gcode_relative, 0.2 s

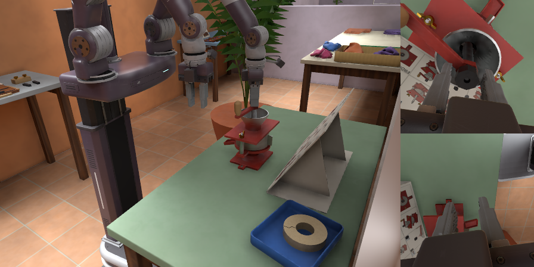R 392 -120 303, 0 1 -100, -100 -4 0, 32. L 501 110 244, 0 0 -100, -37 93 0, 42. Base. Camera 803 -874 622, -43 79 -44, 89 46 -4

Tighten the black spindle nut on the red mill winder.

T2 G91 G1 X-0.2 Y0.6 Z0.0 A0.0 B0.1 C25.5 S42.4
